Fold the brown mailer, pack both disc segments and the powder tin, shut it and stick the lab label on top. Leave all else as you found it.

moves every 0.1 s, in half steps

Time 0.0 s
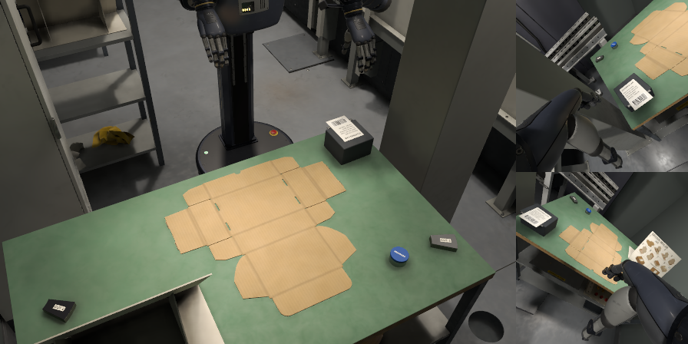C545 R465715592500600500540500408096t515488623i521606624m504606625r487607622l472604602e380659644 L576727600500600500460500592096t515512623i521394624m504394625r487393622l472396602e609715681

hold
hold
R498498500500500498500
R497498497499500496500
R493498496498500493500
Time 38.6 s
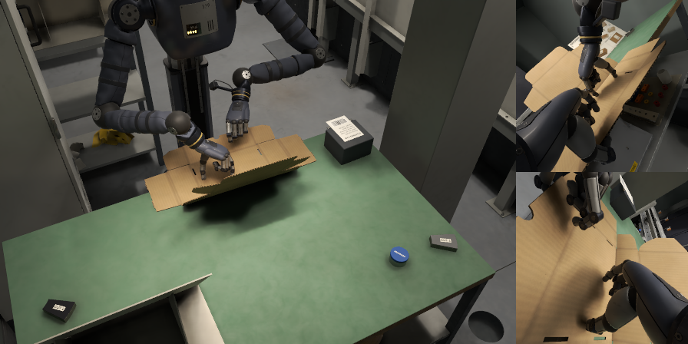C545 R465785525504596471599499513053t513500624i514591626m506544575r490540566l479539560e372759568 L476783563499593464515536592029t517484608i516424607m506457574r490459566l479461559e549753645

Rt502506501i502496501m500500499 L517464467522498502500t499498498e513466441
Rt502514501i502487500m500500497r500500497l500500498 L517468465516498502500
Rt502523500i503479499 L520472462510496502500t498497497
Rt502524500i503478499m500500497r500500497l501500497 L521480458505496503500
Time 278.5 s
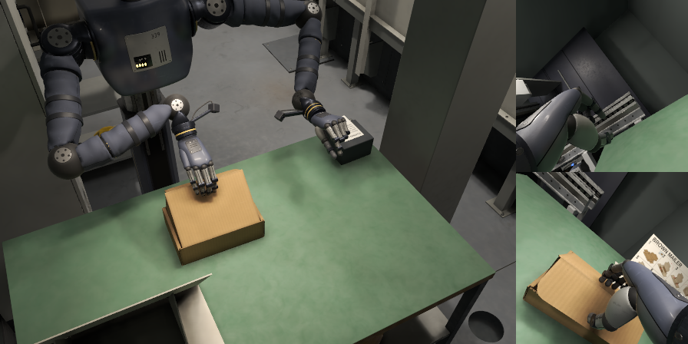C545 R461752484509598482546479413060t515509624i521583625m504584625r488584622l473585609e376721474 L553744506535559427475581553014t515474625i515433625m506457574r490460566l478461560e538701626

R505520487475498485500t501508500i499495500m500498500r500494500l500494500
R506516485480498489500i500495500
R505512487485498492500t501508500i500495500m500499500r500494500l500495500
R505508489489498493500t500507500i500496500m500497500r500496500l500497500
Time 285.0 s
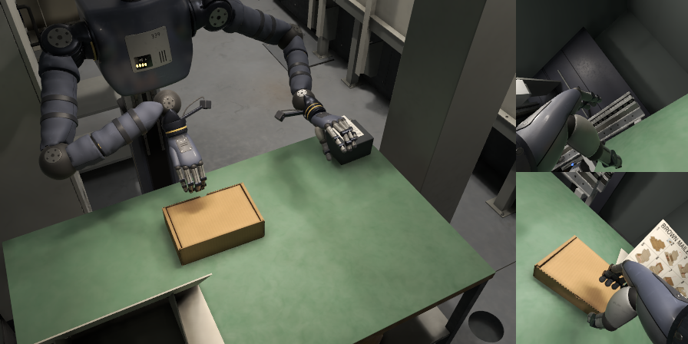C545 R453751489500600500547500412060t515509624i521584625m504584625r487585622l473586609e371719473 L553744506535559427474581553096t515512623i521394624m504394625r488393621l472395602e523727633

Le461552498
Le464544495
Le467538493
Le469534492
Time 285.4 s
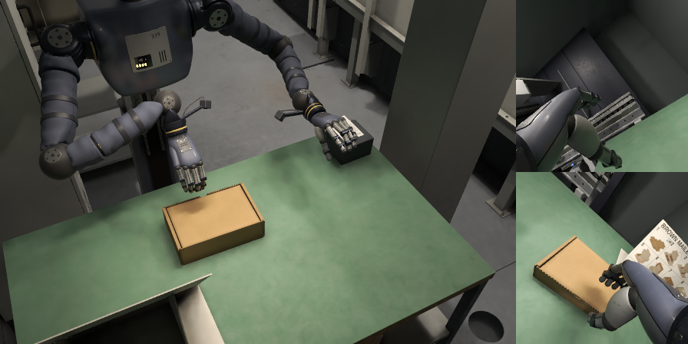C545 R453751489500600500547500412060t515509624i521584625m504584625r487585622l473586609e371719473 L553744506535559427474581553096t515512623i521394624m504394625r488393621l472395602e515737632

Le473530493
Le475526492
Le477524492
Le477522492
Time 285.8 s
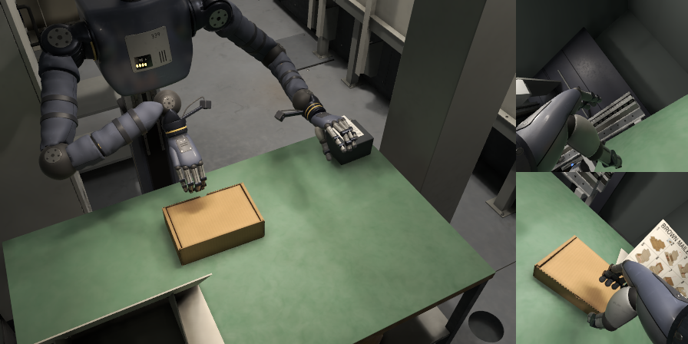C545 R453751489500600500547500412060t515509624i521584625m504584625r487585622l473586609e371719473 L553744506535559427474581553096t515512623i521394624m504394625r488393621l472395602e510743630

Le479520493
hold
hold
hold
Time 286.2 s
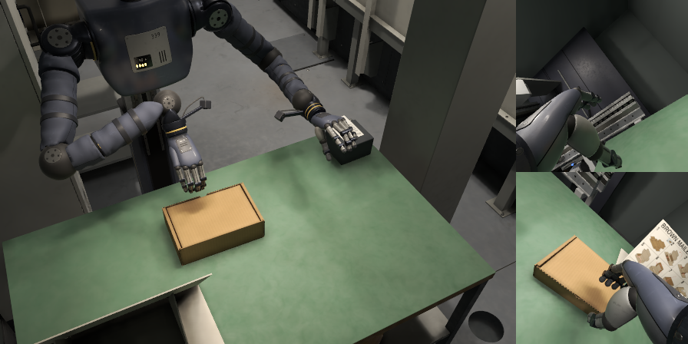C545 R453751489500600500547500412060t515509624i521584625m504584625r487585622l473586609e371719473 L553744506535559427474581553096t515512623i521394624m504394625r488393621l472395602e507746629

R474494466499496498500t500499500i500501500m500502500r500502500l500502500 L480506538t500487501i500510501m500508500r500507500l501505503
R447490435495492497500t500497500i500503500m500503500r500503500l500501500 L459510578t500482501i500515501m500513500r500512500l501509505
R434486427495490495500l500501500 L449510592t500483501i500514500m500513500r500512500l501509505
R434486427495490495500t500496500i500503500m500503500r500503500l500501500e391464497 L450508590t500485501i500512500m500513501r500512500l500509504
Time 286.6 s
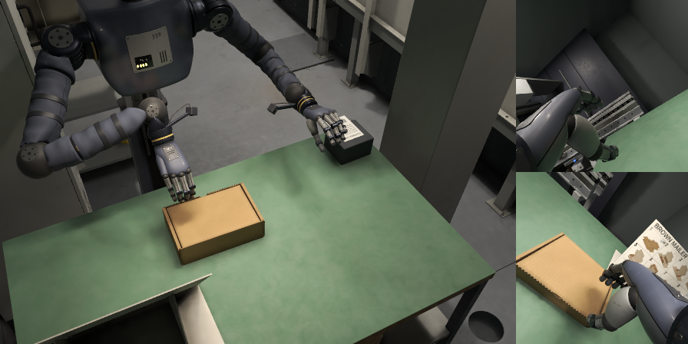C545 R446750480501600497550497414063t515508624i521586625m504586625r487587622l473588609e355716471 L548746516535559427474581553078t515498624i521407625m504404625r488402621l472402606e498745642

R436488426495490497500l500501500 L454512589t500487500i500513500m500512500r500512500l500510503
R441490425495490497500t500497500i500503500m500503500r500503500l500503499 L457516588t500488500i500513500m500512500r500512500l500512502
R443490425495490495500l500503499 L456514590t500490500i500512500m500512500r500512500l500512500
R439488424493490494500t500497500i500503500m500503500r500503500l499504499 L454512591t500491500i500512500m500512500r500512500
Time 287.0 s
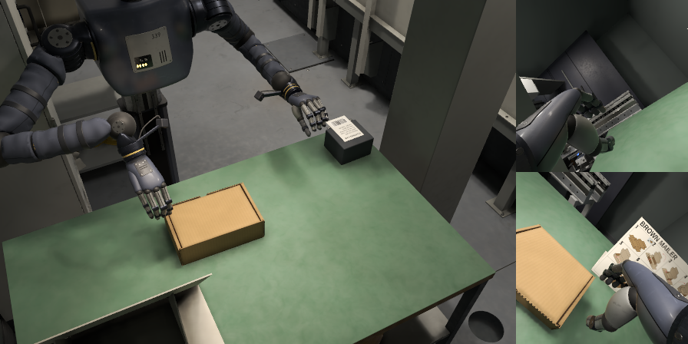C545 R431747461506600494558492419070t515504624i521590625m504589625r487590622l473591608e333708474 L536748539535559427474581553045t515482624i521424625m504420625r488419622l473419610e480739659

R436488426493490496500 L454512591t500492500i500505500m500512500r500512500l500508499
R436488426495490497500t500497500i500503500m500503500r500503500l500502499 L463514590t500498500i500505500m500505500r500505500l500505500
R439488424495490495500 L492520589t500498500i500503500m500505500r500505500l500506500
R441490425495490495500t500497500i500503500m500503500r500503500l500503499e445462529 L523526586t501497499m500501499r500503500l500505500
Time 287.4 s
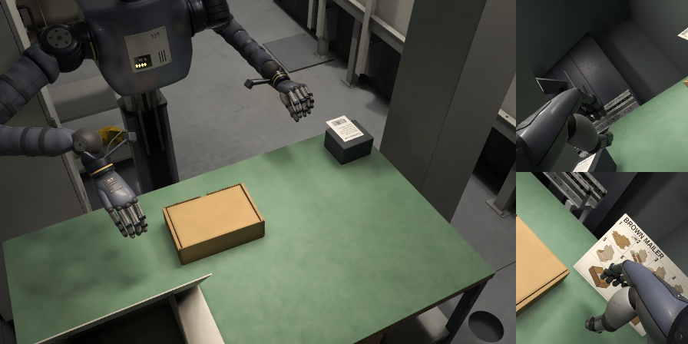C545 R416744444510599490564486424076t515501624i521593625m504592625r487593622l473592608e316701481 L529751559536559427475581553030t515476624i521431625m504431625r488429622l473427609e463729670

R442490427495490497500 L553530576500498500500t502483496i500509498m500505499
R442488427495492497500t500497500i500503500m500503500r500503500l499505498 L573528562t500496500i500502500m500501500
R441488425493492494500 L581528554500498500500t501488497i500507498m500504499
R444490430493490494500 L584528552t499508502i500495501m500499501
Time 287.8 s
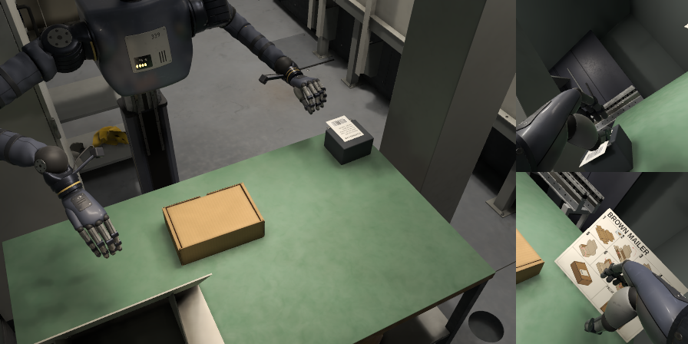C545 R403742428514598487569481430083t515498624i521596625m504595625r487596622l472596607e308695486 L544758574536559427474581552016t516466623i521437625m504434625r488432622l473430609e467725672

R463494458 L584526552500498500500i500496501
R487496484 L576524548
L548516531
Lt500502500
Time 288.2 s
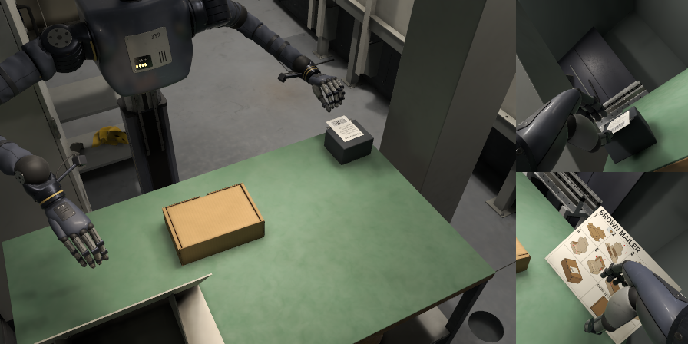C545 R399741422515598485570479432084t515498624i521596625m504596625r487597622l472596607e306693488 L559763583536558427474581552025t515473624i521433626m504433626r488432622l473430609e476725671

R500502502
hold
hold
hold
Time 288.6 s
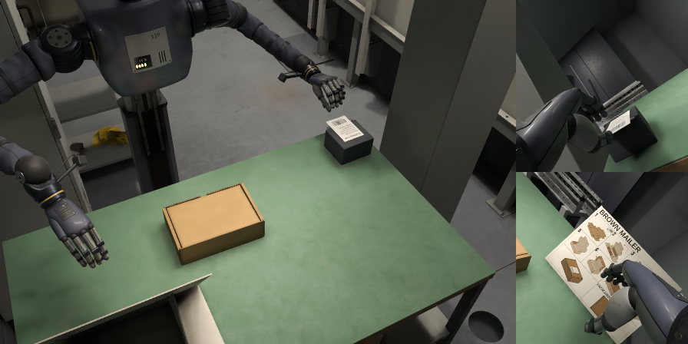C545 R399741422515598485570479432084t515498624i521596625m504596625r487597622l472596607e306694488 L559762583537558428474581552026t515474624i521433626m504433626r488432622l473430609e476725671

hold
R504500501
hold
R500500500
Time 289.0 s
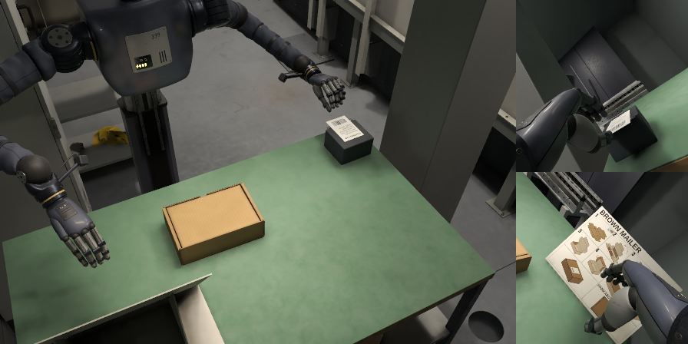C545 R399741422515598485570479432084t515498624i521596625m504596625r487597622l472596607e306694487 L559763583537559428474581552026t515474624i521433626m504433626r488432622l473430609e476725671

hold
hold
L506512493t500499500r500501500
L508524484t500501500i500501500m500501500l500501500
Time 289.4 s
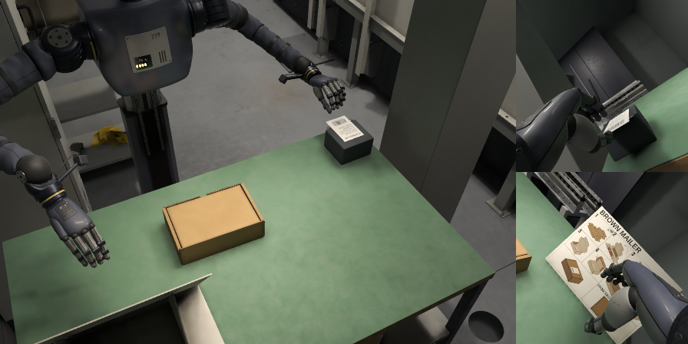C545 R399741422515598485570479432084t515498624i521596625m504596625r487597622l472596607e306694487 L560764582537559428474581552026t515474624i521433626m504433626r488432622l473430609e477726670

L512528478t500495499i500503499m500502499r500501500
L512524478t500499500i500501500m500501500
L511514480t500495499i500503499m500501499
L511506480t500501500i500499500m500499500
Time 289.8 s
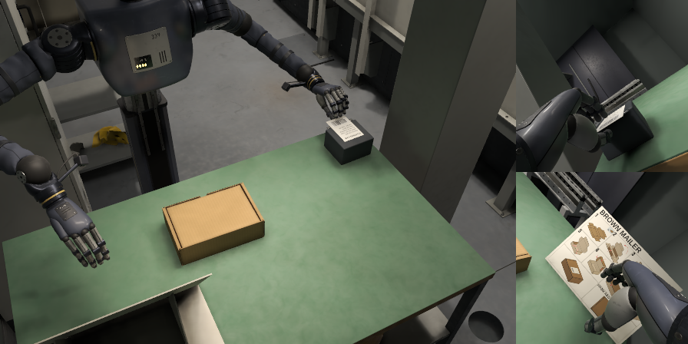C545 R399741422515598485570479432084t515498624i521596625m504596625r487597622l472596607e306694487 L562769577537558428474581552020t515471624i521436625m504435625r488433621l473431609e480730666

L510502478
L510500478t500502501
L512500478
L509500480t500498500i500503500m500503500r500503500l500503500
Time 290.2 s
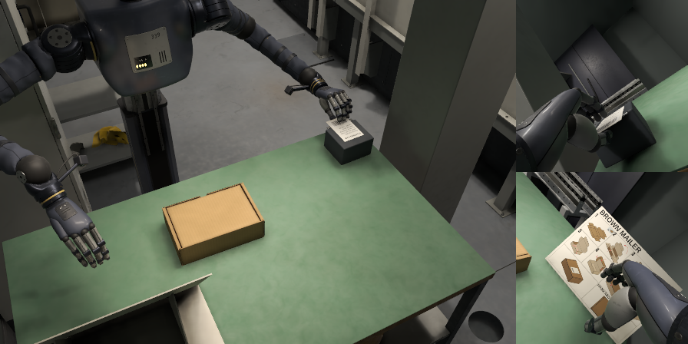C545 R399741422515598485570479432084t515498624i521596625m504596625r487597622l472596607e306694487 L565769572537559428474581552023t515472624i521434625m504434625r488433621l473431609e483732664

L504502491i500501500m500501500
L500502500t501492498i500503499m500502499r500506500l500506500
L497504505t500496500i500504500m500504500l500504500
L497504505i500503501r500505500l500505500
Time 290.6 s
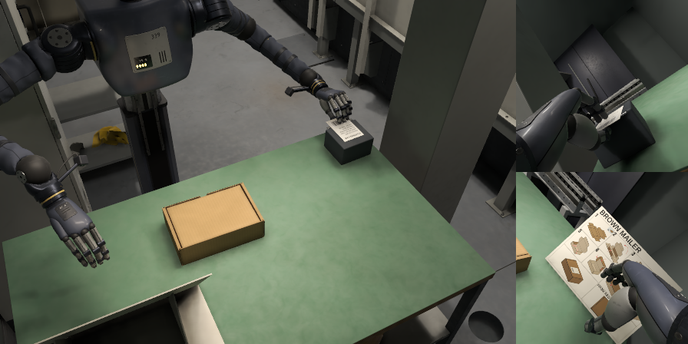C545 R399741422515598485570479432084t515498624i521596625m504596625r487597622l472596607e306694487 L565770572537559428474581552014t515467623i521438625m504437625r488439622l472437609e484733663

L499504504i500502501r500504500l500504500
L499504504t500498500i500504500m500504500r500505500l500505500
L499504506t500497501i500506500m500504501r500505500l500505500
L499504506m500504500r500505500l500505500
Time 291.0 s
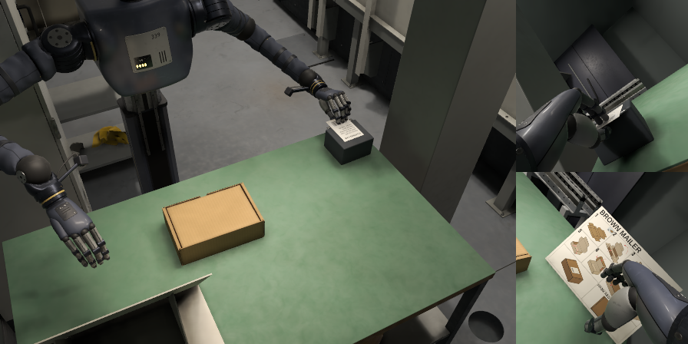C545 R399741422515598485570479432084t515498624i521596625m504596625r487597622l472596607e306694487 L564770573537558428474581552009t515465624i521442626m504441626r488444622l472443609e483733663

Lt500496501i500500499m499500500r500505500l500505500
L500504502t500494500i500500499r500500499
Lt500493499r500500499
Lt500495498i500505499m500503499r500504498
